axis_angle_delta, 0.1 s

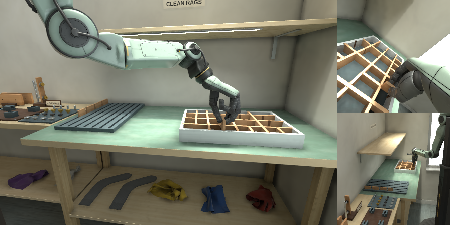R 666 35 90, 3 -3 -100, 86 -50 4, 4, tips 20 44 148, 30 67 150, 9 67 150, -13 45 71. Base. Camera 255 -464 295, 35 89 -28, 93 -37 -2

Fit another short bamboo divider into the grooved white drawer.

position: 0.0 0.0 -1.0; rotation: 0.72 0.36 -0.59 0.9; gripper: 0.0; thumb: 0.2 1.5 -0.5; index: -0.2 -0.7 -0.2; middle: -0.1 -0.8 -0.3; ring: 0.0 0.0 0.0
base: 0.0 0.0 0.0
